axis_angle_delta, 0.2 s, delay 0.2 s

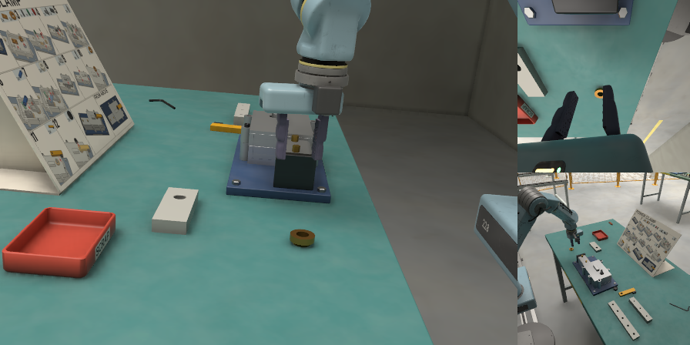R 509 130 102, 0 0 -100, -97 -23 0, 39. Base. Camera 571 902 317, 1 -95 -31, -100 -4 8

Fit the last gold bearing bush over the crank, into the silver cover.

position: -0.1 4.5 -2.8; rotation: 0.00 0.00 1.00 39.5
base: 0.0 0.0 0.0
